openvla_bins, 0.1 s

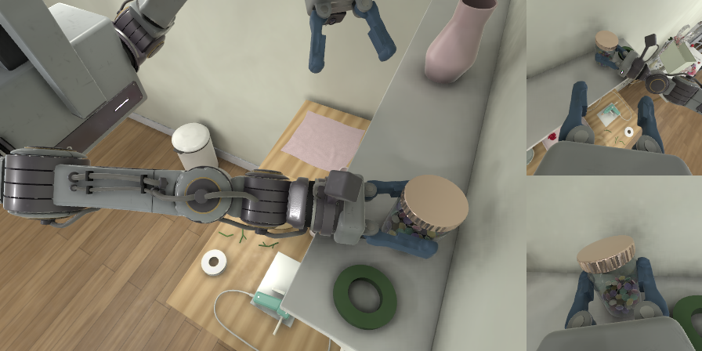R 177 47 338, 98 10 -14, -16 82 -55, 60. L 106 -144 355, 20 98 0, -98 20 -7, 72. Base. Camera 1787, -6 -56 -83

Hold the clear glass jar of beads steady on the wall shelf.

123 125 130 127 121 118 181 128 128 128 128 128 128 255 128 128 128
